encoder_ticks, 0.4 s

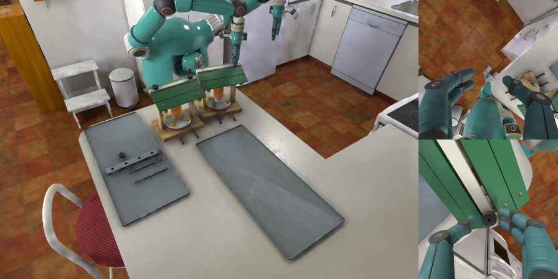R joints 152 20 -108 72 -31 80 104, 379 126 265, 0 -1 -100, -78 62 -1, 36, tips 0 -28 146, 12 26 147, -12 26 146. L joints 153 101 -111 103 -61 111 -18, 343 400 318, 0 0 -100, 65 -76 0, 50, tips 0 34 146, 12 -33 146, -12 -33 146. Torso joints 472. Base. Camera 1319 -614 874, -61 39 -69, 53 85 0
3773,2275,815,2867,1692,2955,3234,36,0,-28,146,12,26,147,-12,26,146,3788,3198,784,3221,1355,3306,1847,50,0,34,146,12,-33,146,-12,-33,146,472,0,0,2048

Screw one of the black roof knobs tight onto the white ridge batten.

3692,2289,948,2863,1564,3013,2718,37,0,-27,145,12,26,147,-12,27,146,3788,3198,783,3222,1355,3306,1847,50,0,34,146,12,-33,146,-12,-32,146,471,0,0,2048
